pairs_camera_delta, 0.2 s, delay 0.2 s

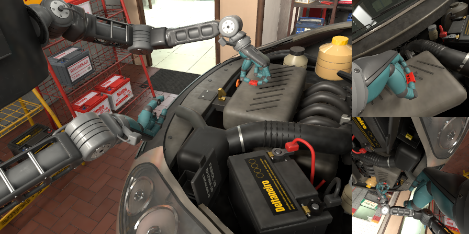R -36 -26 712, 53 -69 49, 13 64 76, 19, tips 15 23 125, 15 71 125, 6 44 74, -10 40 66. L 282 -115 1003, 5 89 46, -87 -19 46, 16, tips 16 -22 107, 18 -62 108, 6 -44 65, -10 -42 58. Camera 1367, -10 -81 -58

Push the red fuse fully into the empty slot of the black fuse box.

R: position x=+0 y=+0 z=+0 grip=+1 thumb thumb_x=+0 thumb_y=+0 thumb_z=+0 index index_x=+0 index_y=+0 index_z=+0 middle middle_x=+0 middle_y=+0 middle_z=+0 ring ring_x=+0 ring_y=+0 ring_z=-1 | L: position x=-61 y=+4 z=-60 rotation rx=+3.5 ry=+3.1 rz=+3.0 grip=-15 thumb thumb_x=+0 thumb_y=-4 thumb_z=-2 index index_x=+1 index_y=+7 index_z=-3 middle middle_x=+0 middle_y=-1 middle_z=-1 ring ring_x=+0 ring_y=-1 ring_z=-1
